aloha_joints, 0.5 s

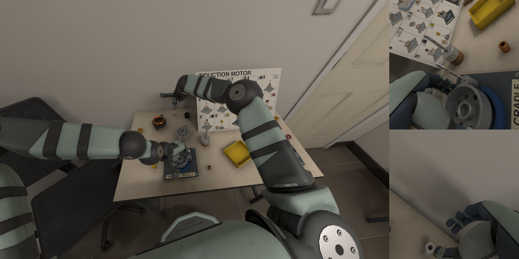R joints 111 5 45 57 36 -9 -10, 706 -72 81, 5 25 -97, 98 -18 1, 32, tips 13 17 104, 20 62 105, 5 61 105, -8 34 56. L joints 122 17 62 127 38 17 -33, 392 -32 56, 0 0 -100, -66 75 0, 68, tips 12 2 105, 20 -78 106, 5 -79 105, -9 -36 47. Torso joints 634. Base. Head -16 51. Camera 129 -22 562, 61 -18 -78, -28 -96 0
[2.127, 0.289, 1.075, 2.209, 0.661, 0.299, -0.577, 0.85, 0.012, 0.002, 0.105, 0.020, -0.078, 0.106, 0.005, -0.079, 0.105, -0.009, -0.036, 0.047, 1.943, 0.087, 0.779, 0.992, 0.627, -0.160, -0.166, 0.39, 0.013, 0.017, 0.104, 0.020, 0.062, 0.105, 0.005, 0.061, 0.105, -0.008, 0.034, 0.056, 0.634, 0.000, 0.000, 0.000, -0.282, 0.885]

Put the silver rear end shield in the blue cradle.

[2.116, 0.287, 1.065, 2.211, 0.653, 0.324, -0.586, 0.66, 0.013, -0.014, 0.106, 0.019, -0.070, 0.106, 0.005, -0.070, 0.105, -0.009, -0.036, 0.047, 1.943, 0.087, 0.779, 0.993, 0.627, -0.159, -0.166, 0.40, 0.013, 0.017, 0.105, 0.020, 0.062, 0.105, 0.005, 0.061, 0.105, -0.009, 0.034, 0.056, 0.634, 0.000, 0.000, 0.000, -0.282, 0.885]
